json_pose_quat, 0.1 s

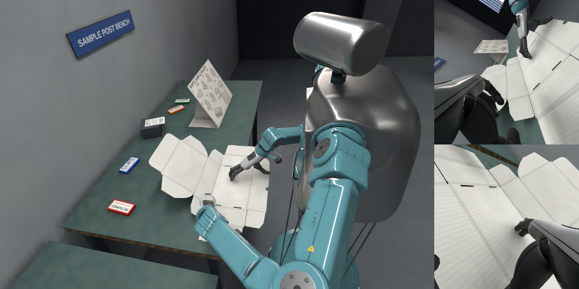R 334 -47 801, -2 -1 -100, 92 38 -2, 96, tips 15 -37 106, 21 130 107, 4 129 108. L 431 258 903, 37 -12 -92, -27 93 -23, 30, tips 16 -16 107, 16 -78 107, 6 -43 74. Base. Camera 171 713 1604, 29 -74 -61, -95 -29 -10
{"right": {"position": [0.334, -0.047, 0.801], "rotation": [0.006, -0.555, -0.831, 0.008], "gripper": 0.096, "thumb": [0.015, -0.037, 0.106], "index": [0.021, 0.130, 0.107], "middle": [0.004, 0.129, 0.108]}, "left": {"position": [0.431, 0.258, 0.903], "rotation": [0.178, -0.156, 0.967, -0.090], "gripper": 0.030, "thumb": [0.016, -0.016, 0.107], "index": [0.016, -0.078, 0.107], "middle": [0.006, -0.043, 0.074]}, "base": [0.000, 0.000, 0.000]}

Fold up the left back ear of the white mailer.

{"right": {"position": [0.328, -0.052, 0.789], "rotation": [0.026, -0.558, -0.828, 0.037], "thumb": [0.016, -0.036, 0.107], "middle": [0.002, 0.108, 0.117]}, "left": {"position": [0.453, 0.241, 0.885], "rotation": [0.226, -0.087, 0.957, -0.162]}}
